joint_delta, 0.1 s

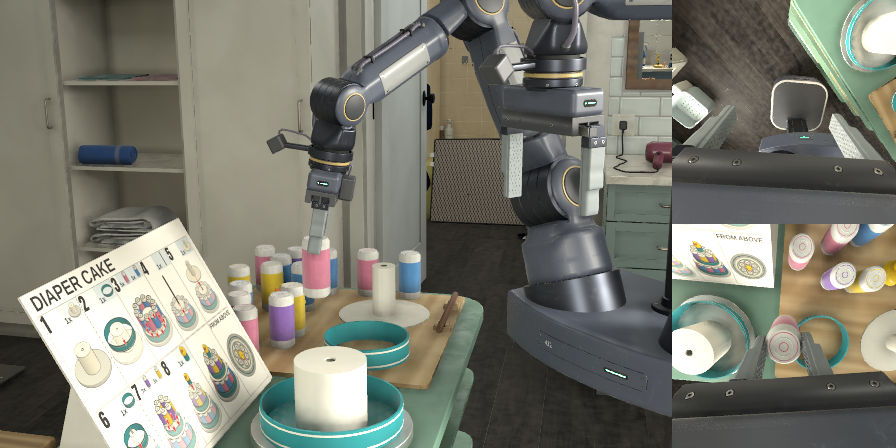R joints -2 15 -6 102 -29 56 45, 459 -307 228, 14 -11 -98, -58 -81 0, 40. L joints -23 13 -1 85 -18 90 24, 415 162 375, 0 0 -100, 0 -100 0, 110. Torso joints 576. Base. Camera 1102 884 576, -48 -85 -23, -87 50 -2

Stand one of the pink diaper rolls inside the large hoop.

R449529532498483514583494 B500500500
